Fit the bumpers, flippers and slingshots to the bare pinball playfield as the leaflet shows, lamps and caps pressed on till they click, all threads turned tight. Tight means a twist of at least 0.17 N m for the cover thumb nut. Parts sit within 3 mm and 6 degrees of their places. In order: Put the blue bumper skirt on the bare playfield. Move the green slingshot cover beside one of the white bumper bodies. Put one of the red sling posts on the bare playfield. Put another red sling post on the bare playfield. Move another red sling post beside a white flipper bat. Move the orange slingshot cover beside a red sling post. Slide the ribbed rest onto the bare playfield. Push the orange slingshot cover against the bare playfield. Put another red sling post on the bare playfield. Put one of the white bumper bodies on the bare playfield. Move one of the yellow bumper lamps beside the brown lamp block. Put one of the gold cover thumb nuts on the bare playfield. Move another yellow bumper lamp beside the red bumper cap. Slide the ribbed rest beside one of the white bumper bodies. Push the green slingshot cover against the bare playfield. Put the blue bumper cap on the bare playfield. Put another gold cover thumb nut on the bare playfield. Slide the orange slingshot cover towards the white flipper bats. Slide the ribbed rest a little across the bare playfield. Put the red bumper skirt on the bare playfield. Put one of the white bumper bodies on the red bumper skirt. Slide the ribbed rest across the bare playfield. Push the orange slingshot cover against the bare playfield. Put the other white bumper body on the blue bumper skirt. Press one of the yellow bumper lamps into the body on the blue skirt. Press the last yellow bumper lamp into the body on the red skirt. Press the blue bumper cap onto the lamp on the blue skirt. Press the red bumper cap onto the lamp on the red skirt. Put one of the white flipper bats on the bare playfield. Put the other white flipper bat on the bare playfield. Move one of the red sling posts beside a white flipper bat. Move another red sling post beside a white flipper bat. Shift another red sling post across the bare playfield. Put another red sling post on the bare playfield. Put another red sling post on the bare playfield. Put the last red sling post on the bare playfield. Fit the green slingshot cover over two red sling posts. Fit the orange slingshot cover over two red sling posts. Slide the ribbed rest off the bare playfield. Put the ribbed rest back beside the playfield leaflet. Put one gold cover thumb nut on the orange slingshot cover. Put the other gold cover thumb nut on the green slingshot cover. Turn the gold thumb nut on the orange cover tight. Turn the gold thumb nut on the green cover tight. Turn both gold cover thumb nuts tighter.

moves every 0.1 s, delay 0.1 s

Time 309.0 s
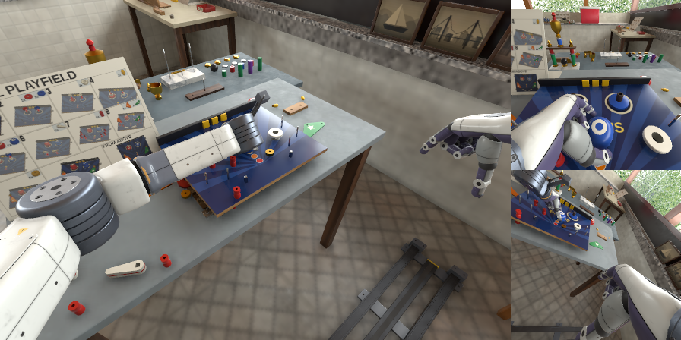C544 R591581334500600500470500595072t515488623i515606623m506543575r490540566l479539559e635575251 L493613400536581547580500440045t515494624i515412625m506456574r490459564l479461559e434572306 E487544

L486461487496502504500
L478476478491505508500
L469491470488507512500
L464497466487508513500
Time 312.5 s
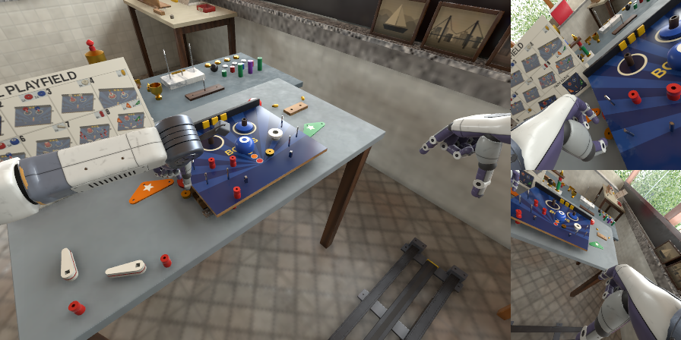C544 R591581334500600500470500595072t515488623i515606623m506543575r490540566l479539559e635575251 L454616362500600500561500421016t515475624i516433625m506456574r490460566l479461559e400564296 E487544

Lt500502501l500500501
Li499498500
hold
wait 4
L499506500
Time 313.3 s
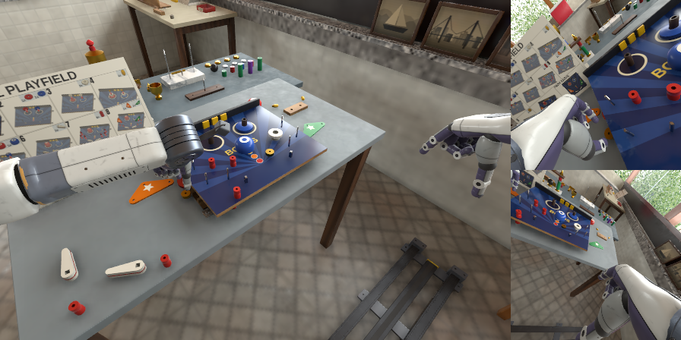C544 R591581334500600500470500595072t515488623i515606623m506543575r490540566l479539559e635575251 L454616362500600500561500421019t515477625i515430625m506456574r490460566l479461560e400564296 E487544

L499514500500500501500
L498524500
L499529500
L499526500e502511499
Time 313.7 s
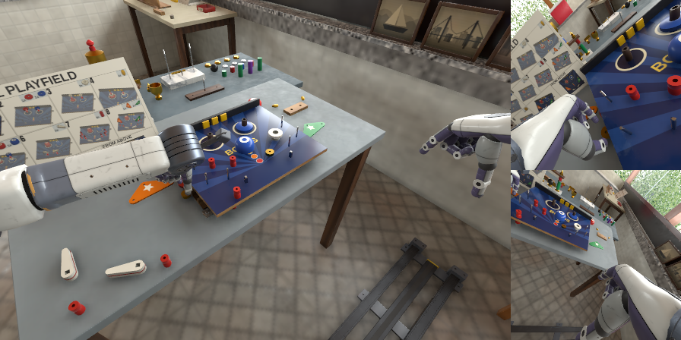C544 R591581334500600500470500595072t515488623i515606623m506543575r490540566l479539559e635575251 L454626362499600500561500421019t515477625i515430625m506456574r490460566l479461560e400568296 E487544

L500518500e501507499
L500508500501500500500e501502500
hold
hold
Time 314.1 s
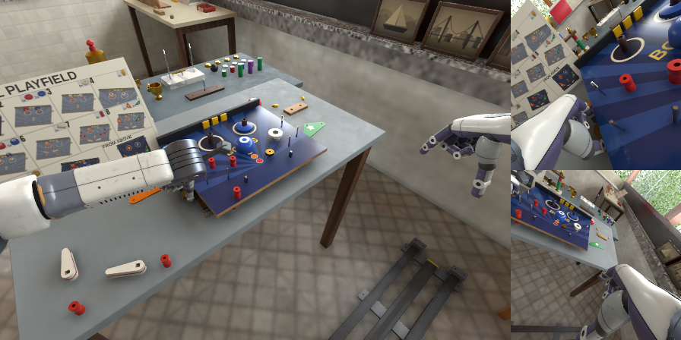C544 R591581334500600500470500595072t515488623i515606623m506543575r490540566l479539559e635576251 L454629362499600500561501421019t515477625i515430625m506456574r490460566l479461560e401570295 E487544

L500500500
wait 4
Lt500497499
Lt500493499i500504500
Lt500494500
hold
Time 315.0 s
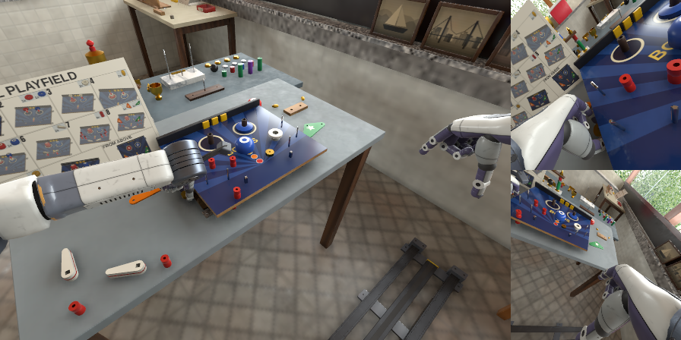C544 R591581334500600500470500595072t515488623i515606623m506543575r490540566l479539559e635576251 L454629362499600500561501421012t515471624i515432625m506456574r490460566l479461560e401570295 E487544

Lt500497500i500504500
Lt500499500i500501500
Lt500494498i501506499m500500499r500500499l500500499
Lt501489497i502511497m500500497r500500497l500500497
Lt501486496i502513496l501500497
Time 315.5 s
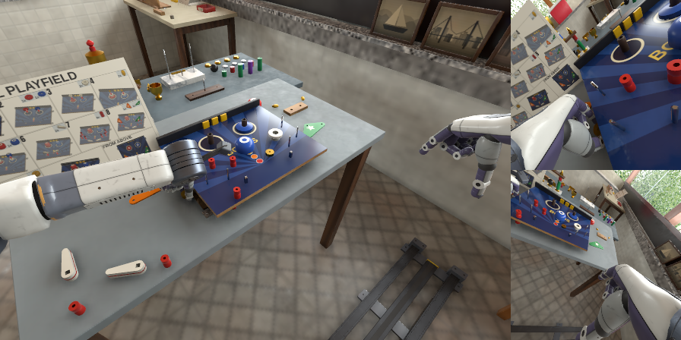C544 R591581334500600500470500595072t515488623i515606623m506543575r490540566l479539559e635576251 L454629362499600500561501421010t515470624i516434625m506456573r490460565l479461559e401570295 E487544

Lm500500497r500500497
Lt501486496i501513496m500500497r500500497l501499497
Lm500500497
Lm500500497r500500497l500500498
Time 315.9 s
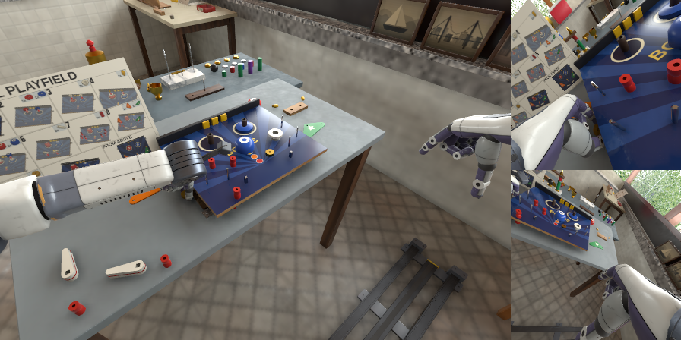C544 R591581334500600500470500595072t515488623i515606623m506543575r490540566l479539559e635576251 L454629362499600500561501421009t515469624i515435625m507456569r491460561l479460555e401570295 E487544

Lt502486496m500500497r500500497l500500498
L499500499
L499494499m500500497r499499497l500499498
L499486500
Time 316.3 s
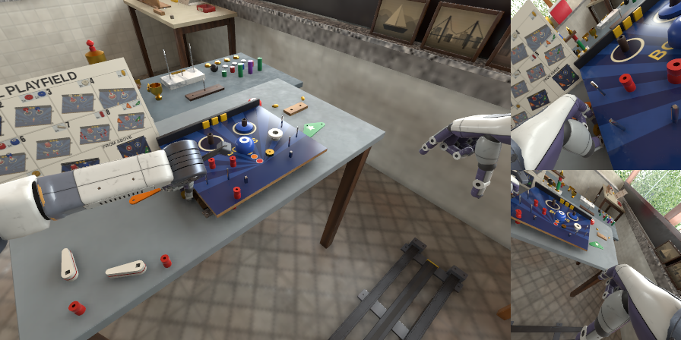C544 R591581334500600500470500595072t515488623i515606623m506543575r490540566l479539559e635576251 L453629362499600500561501421009t515469624i515435625m507456566r490460558l479460553e400570295 E487544

L500471501
L500456500m500499498r500499499l500499499
L507447502e503474506
L518447507e513471511
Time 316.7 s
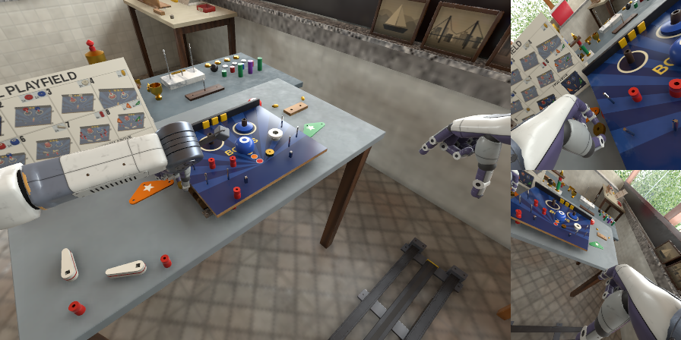C544 R591581334500600500470500595072t515488623i515606623m506543575r490540566l479539559e635576251 L454614362500600501561501421010t515469624i515435625m507455563r490459557l478459551e400563296 E487544

L533459513r500499499e529477518
L546475518e543485522
L554490521
L557496522
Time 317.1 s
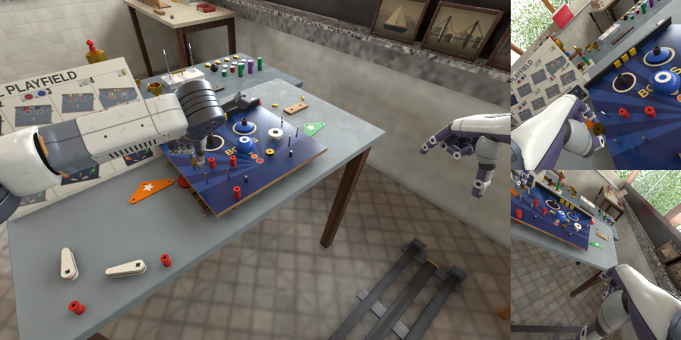C544 R591581334500600500470500595072t515488623i515606623m506543575r490540566l479539559e635575251 L473601370499600500561500421010t515469624i515435625m507455563r490458556l478459551e415556304 E487544

L557499521
L557501521
L549512519e555502506
L538528515
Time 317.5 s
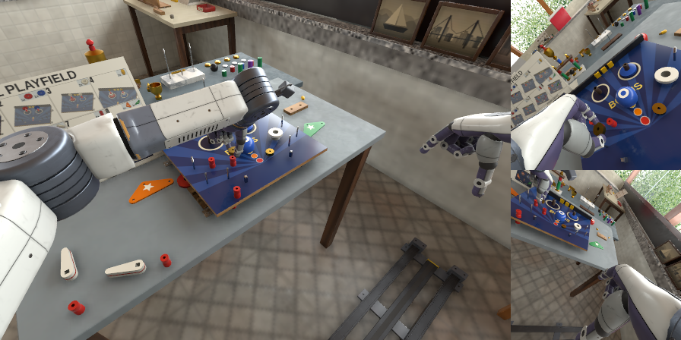C544 R591581334500600500470500595072t515488623i515606623m506543575r490540566l479539559e635575251 L492603376499600499561500421010t515469624i515435625m507455563r490458556l478459551e439557308 E487544

L522535509
L509531504
L501522501
L499515500
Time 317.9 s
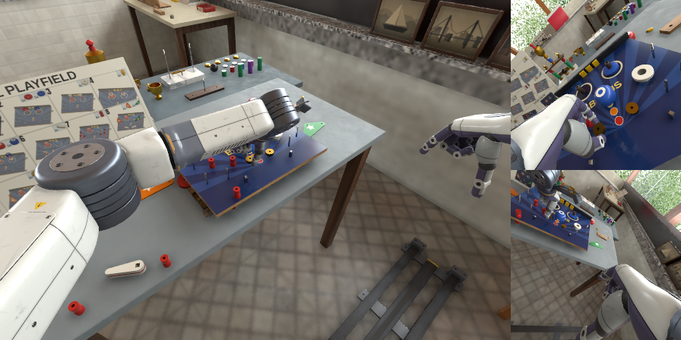C544 R591581334500600500470500595072t515488623i515606623m506543575r490540566l479539559e635575251 L498615379499600500561500421010t515469624i515435625m507455563r490458556l478459551e447562308 E487544

L500510500
L499507500
L500505500
hold
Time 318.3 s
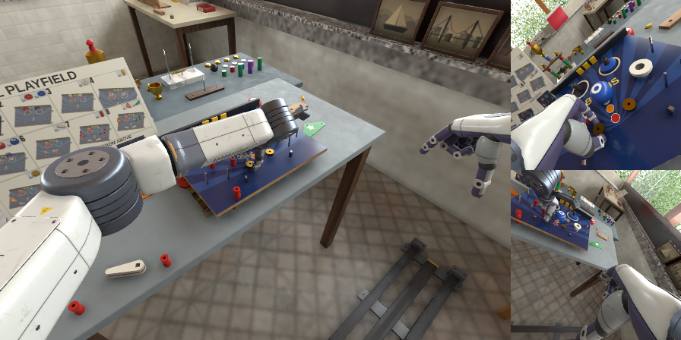C544 R591581334500600500470500595072t515488623i515606623m506543575r490540566l479539559e635575251 L498618379499600500561500421010t515469624i515435625m507455563r490458556l478459551e447564308 E487544

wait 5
Lt501492498i501507498
Lt500499500i500501500
Lt500502500i500498500
Lt500504500i500496500
Lt500508500i500494500m500501502r500501502l500501501
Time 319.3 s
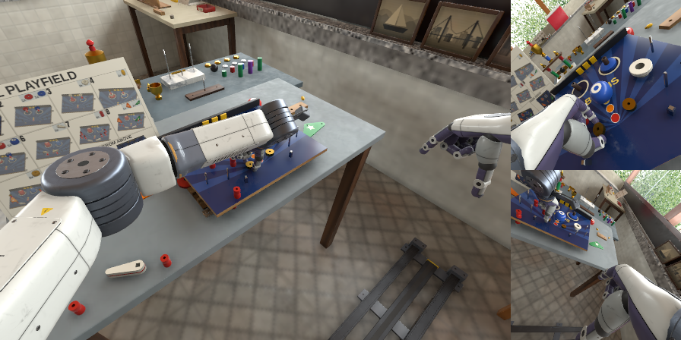C544 R591581334500600500470500595072t515488623i515606623m506543575r490540566l479539559e635575251 L498618379499600500561501421014t515473624i515432625m507455563r490458556l478459551e447564308 E487544

Lm500501506r500501504
Lt500506500i500498500m500502507l501502505
Lt500504500m500501507r500501506l500501504
Lt500501500m500500505l500501503
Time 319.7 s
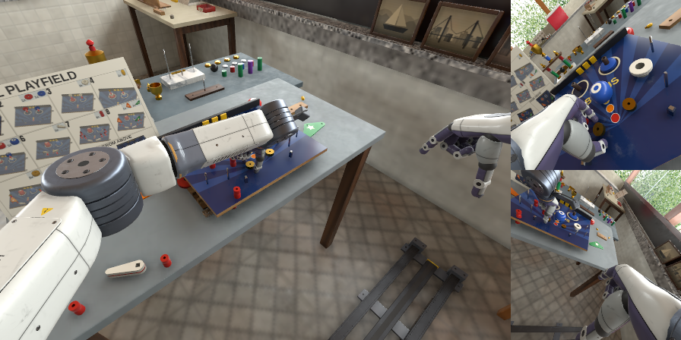C544 R591581334500600500470500595072t515488623i515606623m506543575r490540566l479539559e635575251 L498618379499600500561501421021t515479624i515428625m507457570r490459561l479461555e447564308 E487544

Lm500499504r500501504l500500502
L500496500t500499500
L500488500r500500502l501500502
L497475499
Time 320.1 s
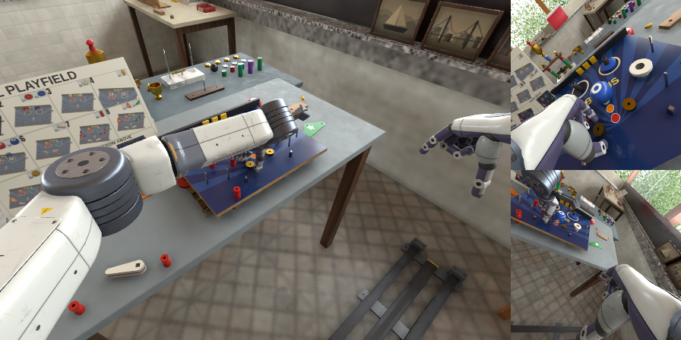C544 R591581334500600500470500595072t515488623i515606623m506543575r490540566l479539559e635575251 L498615379499600500561501421022t515479624i515428625m507456574r490460565l479461558e447564308 E487544

L492461498l500500502e489478502
L480458496500501499500e475475502
L461471492500502500500l500500501
L446489488499504500500
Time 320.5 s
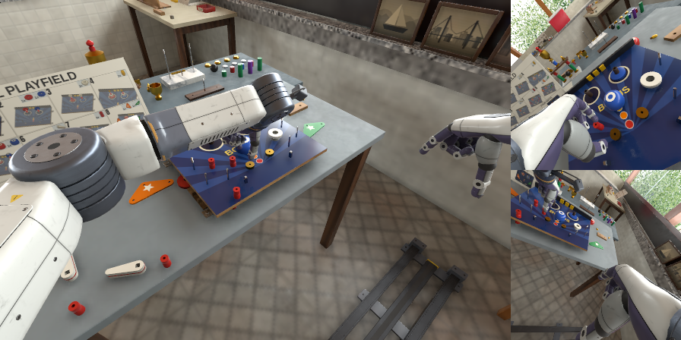C544 R591581334499600500470500595072t515488623i515606623m506543575r490540566l479539559e635575251 L490602377500600501560501420021t515478624i515428625m507456574r490460566l478461559e437556308 E487544

L439498486499504500500
L438500486499504499500e436502483
L439500486500504500500e438499478
L440500486500505500500e442497475
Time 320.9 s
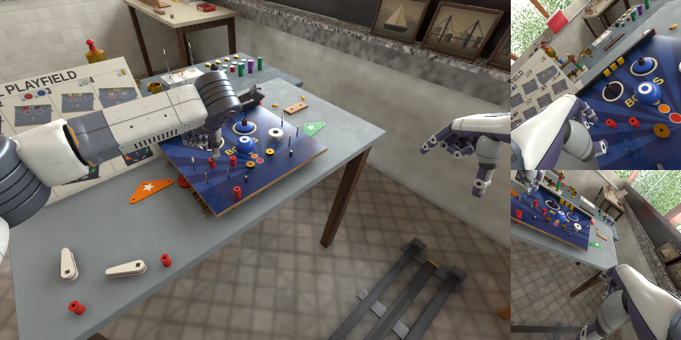C544 R591581334500600500470500595072t515488623i515606623m506543575r490540566l479539559e635576251 L466602372500600501556500417021t515478624i515428625m507456574r490460566l479461559e412557302 E487544

L440501486499505500500
L439500487499504500500
L439500487499504500500
L442507487500504500500
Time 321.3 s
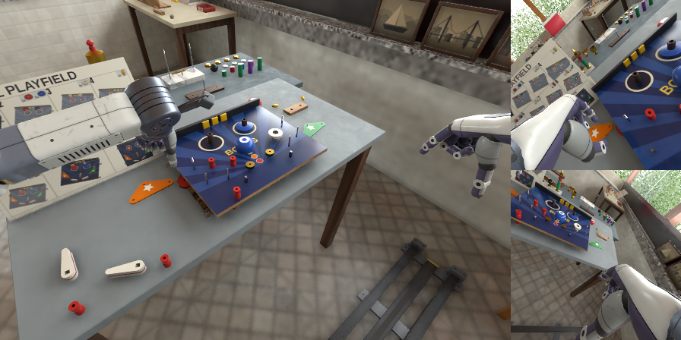C544 R591581334500600500470500595072t515488623i515606623m506543575r490540566l479539559e635576251 L442602367500600500550500414021t515478624i515428625m507456574r490460566l479461559e391557291 E487544

L447519488500504500500e463508465
L457534490500503500500e473513471
L473546494e485516482
L487549497
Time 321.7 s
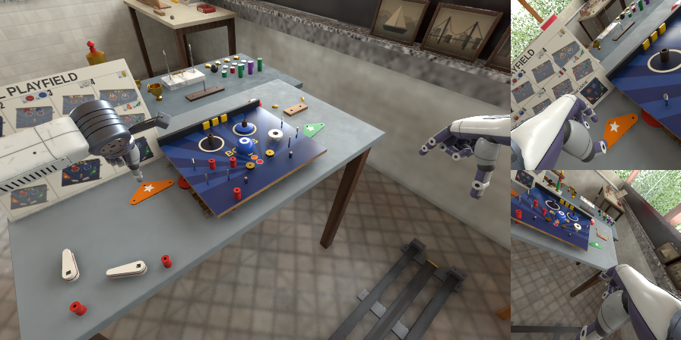C544 R591581334500600500470500595072t515488623i515606623m506543575r490540566l479539559e635576251 L425614363500600500547500412021t515478624i515428625m507456574r490460566l479461559e380562280 E487544

L496539499
L499524500
hold
hold
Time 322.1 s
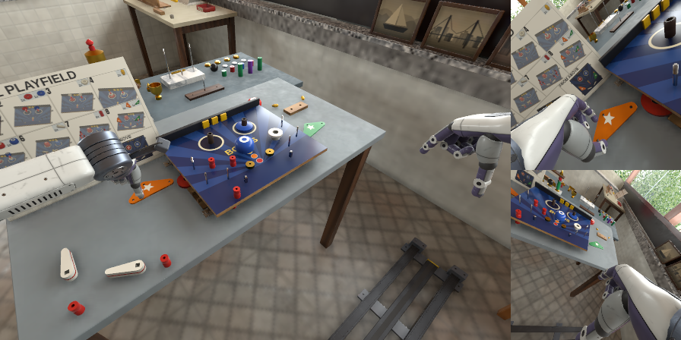C544 R591581334500600500470500595072t515488623i515606623m506543575r490540566l479539559e635575251 L424624363500600500547500412021t515478624i515428625m507456574r490460566l479461559e380566279 E487544

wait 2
Lt500498500i500501500
Lt500495500i500504500
hold
Lt500496500i500504500
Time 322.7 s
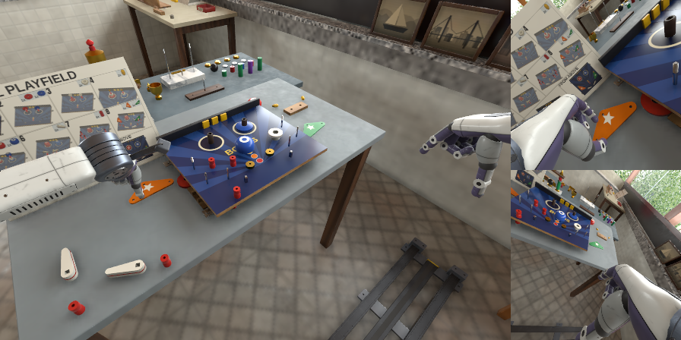C544 R591581334500600500470500595072t515488623i515606623m506543575r490540566l479539559e635575251 L424624363500600500547500412016t515475624i515431625m507456574r490460566l479461559e380566279 E487544

Lt500496500i500504500
Lt500496500
Lt500496500i500504500
Lt500496500i500504500
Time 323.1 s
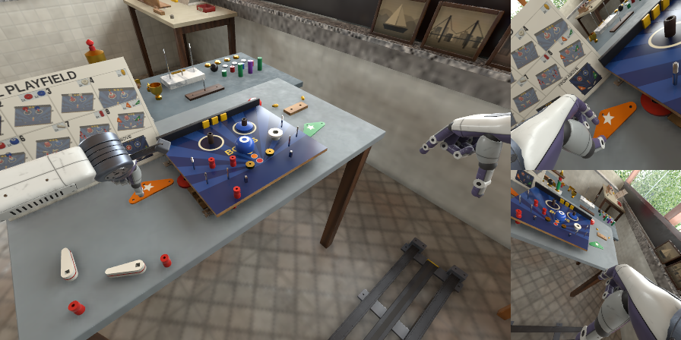C544 R591581334500600500470500595072t515488623i515606623m506543575r490540566l479539559e635575251 L424624363500600500547500412010t515470624i515435625m507456574r490460566l479461559e380566279 E487544

Lt500496500i500504500
Lt500496500i501504500
Lt500496500i501504500
Lt500496500i501504500
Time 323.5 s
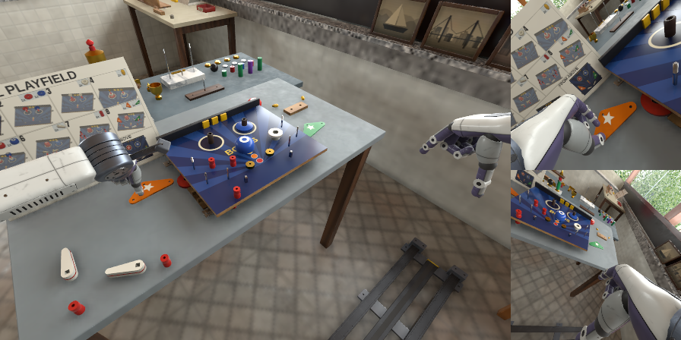C544 R591581334500600500470500595072t515488623i515606623m506543575r490540566l479539559e635575251 L424624363500600500547500412002t515465624i516440625m507456574r490460566l479461559e380566279 E487544

Lt500496500i500504500
Lt500496500i500504500
Lt500496500i500504500
Lt499496500i500504500
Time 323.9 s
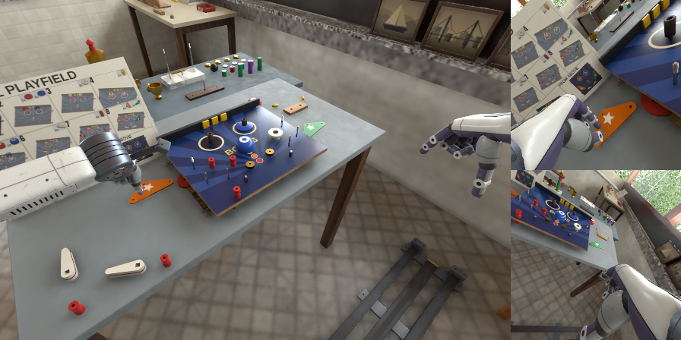C544 R591581334500600500470500595072t515488623i515606623m506543575r490540566l479539559e635575251 L424624363500600500547500412000t515461624i516445625m507456574r490460566l479461559e380566279 E487544

Lt499496500i500504500
Lt500497499i500503499
Lt501492497i501508497m500500498r500500499l500500499
Lt501494498i501505498m500500497r500500497l501500497
Lm500500497
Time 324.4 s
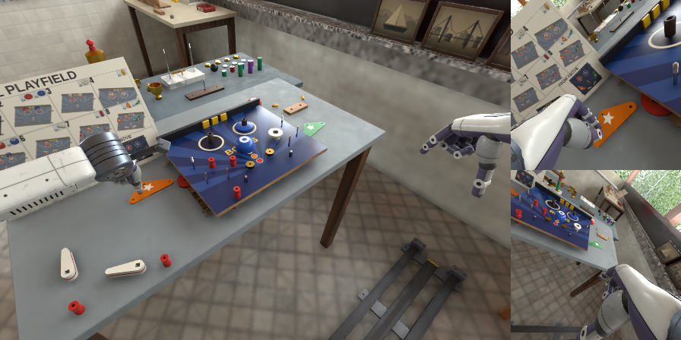C544 R591581334500600500470500595072t515488623i515606623m506543575r490540566l479539559e635575251 L424624363500600500547500412000t515458624i516447625m507456573r490460565l479461559e380566279 E487544

Lm500500497r500500497l501500497
Lm500500497r500499498l500499498
Lt501496499i501504499
Lt500496499r499499499
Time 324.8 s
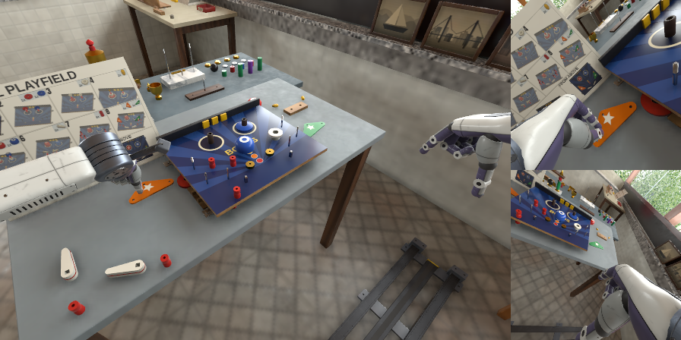C544 R591581334500600500470500595072t515488623i515606623m506543575r490540566l479539559e635575251 L424624363500600500547500412000t515458624i517447626m507456569r490459561l479460555e380566279 E487544

hold
hold
Lt500496498
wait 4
L500505500
L501510500t500496499i500503499
L501513500
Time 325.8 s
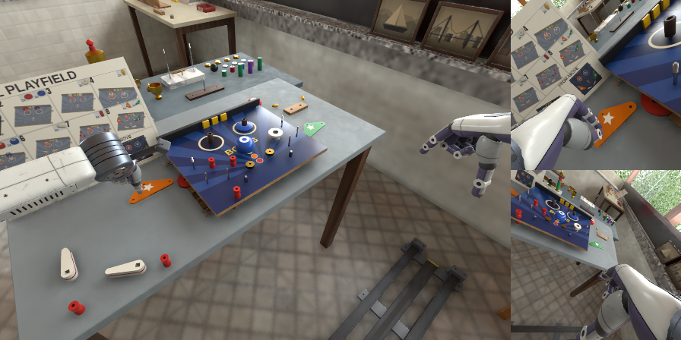C544 R591581334500600500470500595072t515488623i515606623m506543575r490540566l479539559e635575251 L424625363500600500547500412000t515458624i517447626m507456569r490459561l479460555e380567279 E487544

L500512500
L500508500
L500505499
L496505496t501491497i502508497
